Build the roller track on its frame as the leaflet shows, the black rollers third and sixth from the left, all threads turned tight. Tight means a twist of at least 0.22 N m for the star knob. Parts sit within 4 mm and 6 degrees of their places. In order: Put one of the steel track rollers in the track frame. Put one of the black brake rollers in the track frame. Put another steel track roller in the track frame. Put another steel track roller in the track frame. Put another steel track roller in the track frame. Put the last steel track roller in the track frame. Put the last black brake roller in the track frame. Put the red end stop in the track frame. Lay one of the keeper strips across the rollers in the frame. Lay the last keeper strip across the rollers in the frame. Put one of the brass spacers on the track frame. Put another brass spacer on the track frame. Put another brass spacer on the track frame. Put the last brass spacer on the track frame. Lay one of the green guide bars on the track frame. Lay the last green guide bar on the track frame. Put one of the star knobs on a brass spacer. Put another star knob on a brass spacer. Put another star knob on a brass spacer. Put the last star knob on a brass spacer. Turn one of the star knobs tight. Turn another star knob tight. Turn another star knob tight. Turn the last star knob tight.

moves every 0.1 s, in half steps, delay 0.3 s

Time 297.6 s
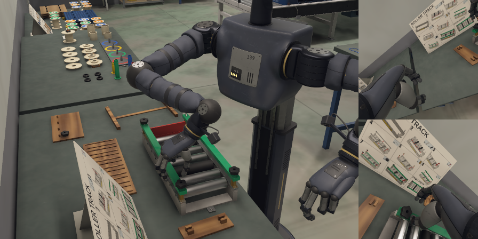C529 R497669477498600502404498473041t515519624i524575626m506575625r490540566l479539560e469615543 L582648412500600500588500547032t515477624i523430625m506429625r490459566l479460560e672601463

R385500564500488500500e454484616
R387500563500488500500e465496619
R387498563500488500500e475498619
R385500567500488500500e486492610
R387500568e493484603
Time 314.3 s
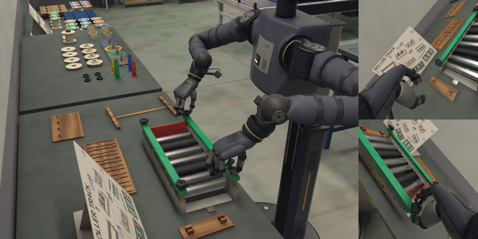C529 R511676588498600500425499433033t515523624i524570625m506571625r490543556l478542551e528634686 L534648448500600500600500496032t515477624i523430625m506429625r490459566l479460560e637602447

Rt500499500r500499504l500498505
Rr500497504
Rr500498504l500500502
Rr500499505l501500502
Le501492498
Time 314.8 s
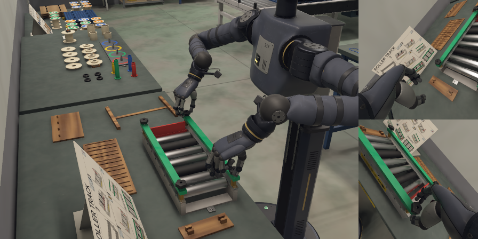C529 R511676588498600500425499433039t515520624i523574625m506574625r490542560l478539555e528634686 L534648448500600500600500496032t515477624i523430625m506429625r490459566l479460560e637602447

R500492500r500500502e503494500 L500492500e500484500
R500478500r500500501l500500502e502478501 L500476500e500474500
R500462500e500462500 L500462500e500462500
R500452500l500500502e500454500 L500454500e500456500
R503452500e500454500 L502454501e500454500
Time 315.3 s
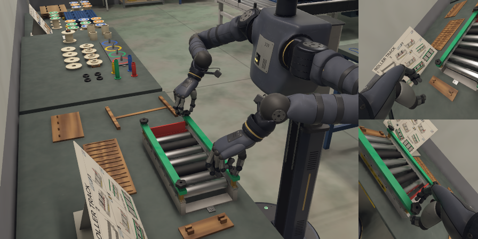C529 R511675588498600500425499433039t515520624i523574625m506574625r490540565l479539557e528634686 L534646448500600500600500496032t515477624i523430625m506429625r490459566l479460560e637600447

R500462500e500460500 L502460501e500456500
R500476500e502474501 L500476500e500472500
R500492500
hold
hold
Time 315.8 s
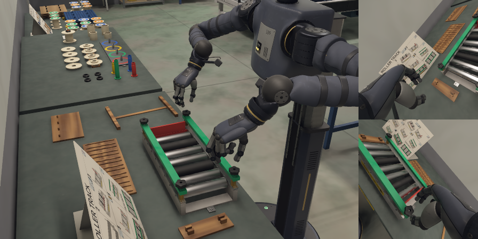C529 R511664588498600500425499433039t515520624i523574625m506574625r490540566l478539559e528623686 L534635448500600500600500496032t515477624i523430625m506429625r490459566l479460560e638589448

hold
hold
B496500503
B485500513
B470499525
L514496499 B458499534
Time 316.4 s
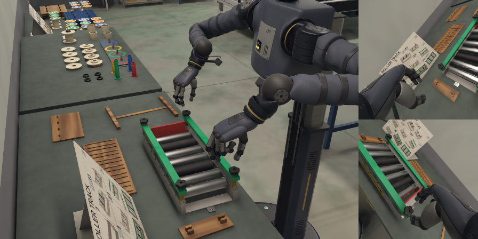C529 R511663588498600500425499433040t515520624i523574625m506574625r490540566l478539559e528622686 L534635448500600500600500496032t515477624i523430625m506429625r490459566l479460560e637588447

B455499535
B461499531
B475500520
L480504501
hold
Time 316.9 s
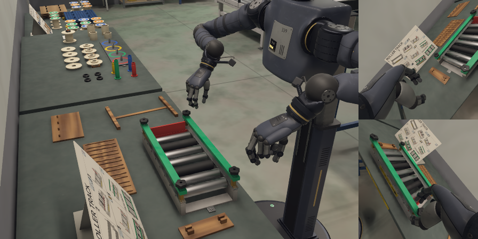C529 R527663583498600500432499426040t515520624i523574625m506574625r490540566l478539559e534621682 L564635445500600500600500506032t515477624i523430625m506429625r490459566l479460560e666588455

hold
hold
L513496501
hold
hold
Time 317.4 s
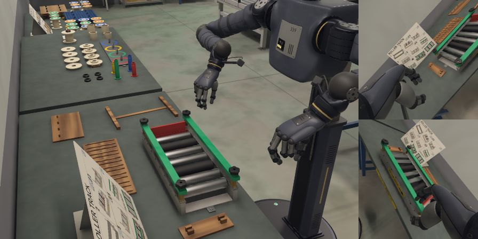C529 R531664582499600500435499424040t515520624i523574625m506574625r490540566l478539559e537622681 L572635446500600500600500509032t515477624i523430625m506429625r490459566l479460560e676588458

hold
hold
hold
R499500502500478500500t500499500i500501500 L494510516500492500500t500504500i500496500m500496500
R493502505500454500500 L481524534500482500500
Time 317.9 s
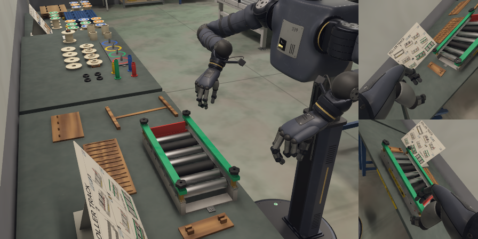C529 R532663581498600500435499424040t515520624i523574625m506574625r490540566l478539559e537622680 L574635445500600500600500509032t515477624i523430625m506429625r490459566l479460560e677588458

R485504508500440500500 L463542558500470500500
R481504507501432498500 L450556576500458500500
R482502505501430498500 L445564584500454500500i500499500
R483500504498430499500 L445564584500452500500
R483502504498430499500 L445566584500450500500
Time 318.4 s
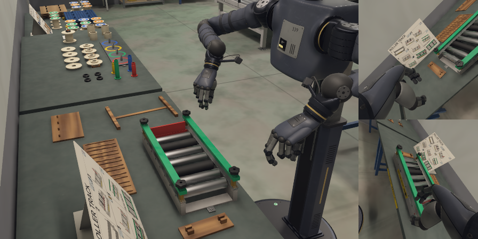C529 R531664582498600500459499409041t515519624i523575625m506574625r490540566l478539559e537616685 L570640452500600500598500522040t515480624i523426625m506425625r490459566l479460560e673587456

R482502505498430499500 L442566587499450502500
R482502505498428499500 L443564586499452502500e331532493
R483502504500426500500 L447558579500456503500
R485502505500426500500 L461548556500466500500
R486502504500428500500 L481538534500480500500
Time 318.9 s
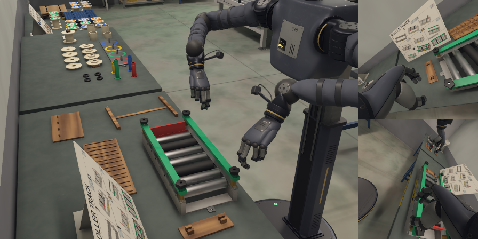C529 R527664583499600500523500403041t515519624i523575625m506574625r490540566l478539559e534609684 L555658475500600500578500562041t515481624i523425625m506425625r490459566l479460560e640591448

R487502502500428500500 L495522514500492500500
R489502504502428501500e469498438
R486502504502428501500
R483502504502428501500
R483504504500428500500
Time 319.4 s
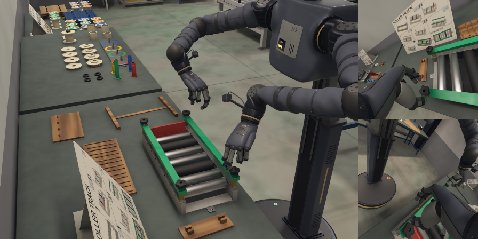C529 R522665585500600499579499439041t515519624i523575625m506574625r490540566l478539559e527612671 L546670488500600500560500580041t515481624i523425625m506425625r490459566l479460560e614599451

R485504505502428501500
R485502505502430501500e482488442
R485502505502430501500e482476447
R485502505502428501500e481458449
R486504504502428501500e481442452
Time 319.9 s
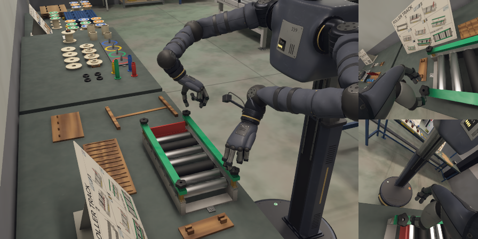C529 R518666586500600499600500502041t515519624i523575625m506574625r490540566l478539559e520611654 L546670488500600500560500580041t515481624i523425625m506425625r490459566l479460560e614599451

R486502504502428501500e483434450
R485502505502428501500e489444458 L500500500
R485502505500428500500e493454465
R486504504500430500500e497460473
R489508504500444500500e499476483
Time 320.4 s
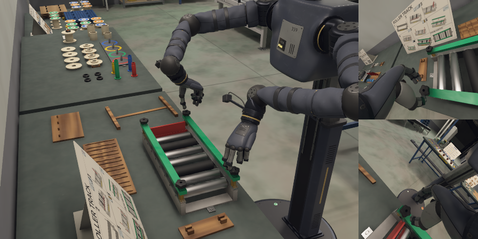C529 R514667587500600500577500564041t515519624i523575625m506574625r490540566l478539559e515599640 L546670488500600500560500580041t515481624i523425625m506425625r490459566l479460560e614599451

R492514503500462500500e499492489
R495512503502480501500
hold
hold
hold
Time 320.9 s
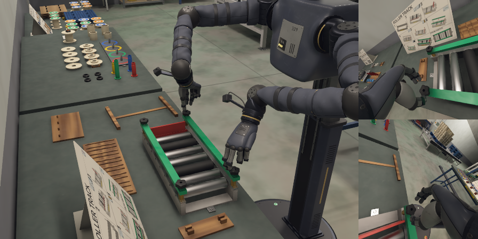C529 R511669588500600500531500595041t515519624i523575625m506574625r490540566l478539559e515591634 L546670488500600500560500580041t515481624i523425625m506425625r490459566l479460560e614599451

hold
R501514498t500501500 L502514501i500501500
R501528498 L502526501
R502532501 L503532500
R500528500 L503528500e496504502
R502518501 L503516500e495500503
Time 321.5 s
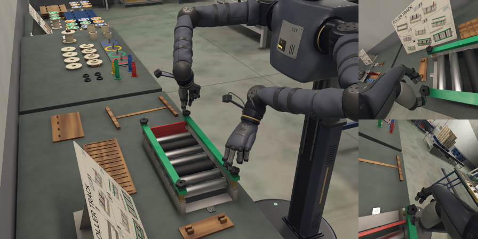C529 R510670588500600500528500596041t515519624i523575625m506574625r490540566l478539559e515591633 L546671488500600500560500580041t515481624i523425625m506425625r490459566l479460560e614600451

L502504501
hold
hold
R498498499498500499500t500503500i500496500m501496500 Lt500496500i500504500m500504500
R498498499498502499500t500504500i500495500m501495500 L499498502500502500500t500495500m500505500
